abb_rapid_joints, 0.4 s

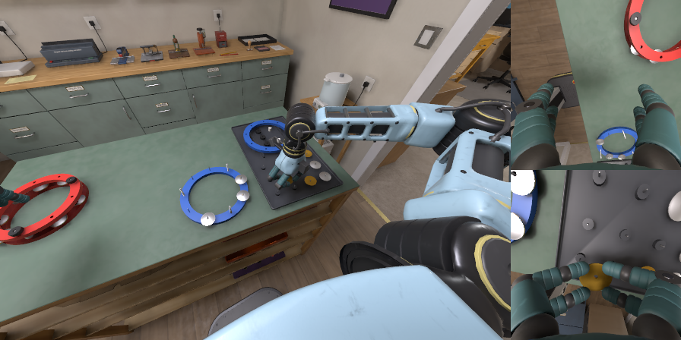R joints 112 74 -116 128 -89 82 -49, 377 -274 54, 1 0 -100, 19 -98 0, 14, tips 19 -15 108, 19 15 108, -19 15 108, -19 -15 108. L joints 124 70 -107 104 -75 102 21, 436 341 199, 0 0 -100, 98 -21 0, 112, tips 19 66 131, 19 -66 131, -19 -66 131, -19 66 131. Torso joints 680. Base. Head -26 49. Camera 122 -36 497, 59 -29 -76, -44 -90 0
T_ROB_R: MoveAbsJ [112.2,74.5,-116.3,127.8,-88.7,82.2,-49.3], vmax, fine, tool0;
T_ROB_R: g_MoveTo 13.7;
T_ROB_R: Set_thumb [18.6,-14.9,108.3];
T_ROB_R: Set_index [18.6,15.0,108.1];
T_ROB_R: Set_middle [-18.6,15.1,107.7];
T_ROB_R: Set_ring [-18.6,-15.1,107.9];
T_ROB_L: MoveAbsJ [124.5,69.8,-107.3,103.9,-75.2,102.0,21.5], vmax, fine, tool0;
T_ROB_L: g_MoveTo 111.7;
T_ROB_L: Set_thumb [18.6,66.1,131.0];
T_ROB_L: Set_index [18.6,-66.1,131.0];
T_ROB_L: Set_middle [-18.6,-66.1,131.0];
T_ROB_L: Set_ring [-18.6,66.1,131.0];
Set_torso [680.3];
Set_base [0.0,0.0,0.0];
Set_head [-26.3,49.1];

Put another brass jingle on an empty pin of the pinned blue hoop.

T_ROB_R: MoveAbsJ [109.1,46.6,-111.6,119.9,-82.2,77.0,-34.1], vmax, fine, tool0;
T_ROB_R: g_MoveTo 0.0;
T_ROB_R: Set_thumb [18.6,-12.3,107.0];
T_ROB_R: Set_index [18.6,11.1,106.0];
T_ROB_R: Set_middle [-18.6,11.2,105.7];
T_ROB_R: Set_ring [-18.6,-11.4,105.8];
T_ROB_L: MoveAbsJ [124.7,69.9,-107.2,103.9,-75.0,102.2,21.5], vmax, fine, tool0;
Set_torso [679.0];
Set_base [-0.1,-0.2,0.0];
Set_head [-26.3,49.0];
